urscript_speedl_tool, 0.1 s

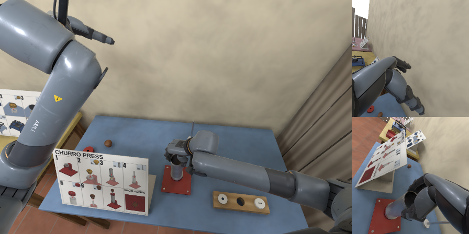R -1 623 325, 0 100 -1, -83 0 56, 43, tips 16 12 124, 26 71 125, 6 72 124, -14 42 56. L -221 158 440, 32 50 80, 89 13 -44, 96, tips 17 13 122, 29 -106 124, 6 -107 125, -18 -107 121. Base. Camera 1658, 0 74 68, 100 0 0

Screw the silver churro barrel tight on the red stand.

speedl(in_tool([-0.014, -0.001, -0.001, -0.03, 0.03, 2.09]), a=5) # right
rq_move(178) # right
set_thumb([0.000, 0.000, 0.000]) # right
set_index([0.000, 0.000, 0.000]) # right
set_middle([0.000, 0.000, 0.000]) # right
set_ring([0.000, 0.000, 0.000]) # right
speedl(in_tool([0.000, 0.000, 0.000, 0.00, 0.00, 0.00]), a=5) # left
rq_move(0) # left
set_thumb([0.000, 0.000, 0.000]) # left
set_index([0.000, 0.000, 0.000]) # left
set_middle([0.000, 0.000, 0.000]) # left
set_ring([0.000, 0.000, 0.000]) # left
set_base([0.000, 0.000, 0.00])
